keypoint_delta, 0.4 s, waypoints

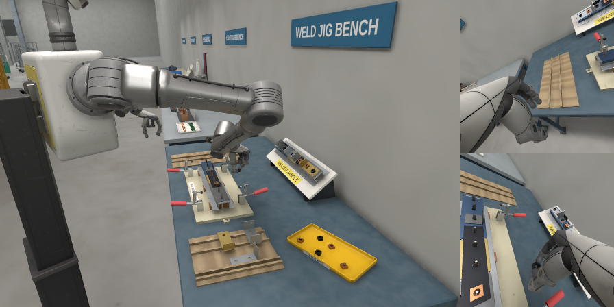R 20 528 1162, 1 100 0, 56 0 83, 4, tips 17 37 122, 18 66 123, 7 49 68, -11 47 60. L -439 463 1533, 0 100 0, -72 0 -70, 50, tips 13 -18 134, 26 -83 136, 7 -84 136, -11 -44 71. Base. Camera 649, -1 36 93, 100 3 0

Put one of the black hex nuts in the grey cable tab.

R430492579510501501487501500t500507498i501493497m500499501r500500500 L500500500503500503497500497t500500500m500499500r500500499
